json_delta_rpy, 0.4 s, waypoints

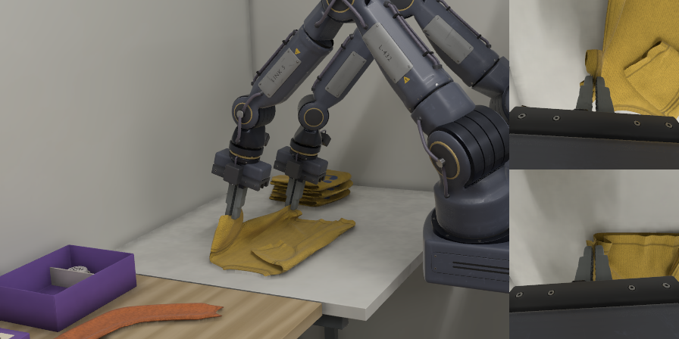R 548 -85 826, 28 0 -96, -96 -1 -28, 4. L 569 142 868, 28 0 -96, -96 -1 -28, 4. Base. Camera -308 1589 1362, 48 -85 -23, -87 -48 -5

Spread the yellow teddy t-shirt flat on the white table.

{"right": {"position": {"x": -18.2, "y": 0.2, "z": 0.0}, "rotation": {"roll": 0.0, "pitch": -8.6, "yaw": 0.1}, "grip": 0.00}, "left": {"position": {"x": -40.3, "y": -1.0, "z": 0.2}, "rotation": {"roll": 0.2, "pitch": -8.3, "yaw": 0.0}, "grip": 0.05}, "base": {"forward": -0.4, "left": 0.0, "turn_left": 0.0}}
